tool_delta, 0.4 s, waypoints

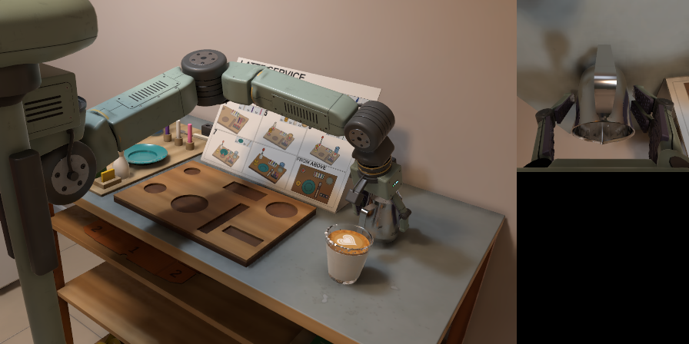R 288 499 867, 31 90 30, -69 0 72, 92. Base. Camera 546, 2 43 90, 100 -6 0

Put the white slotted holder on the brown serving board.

R493500486501501500500 B500500500
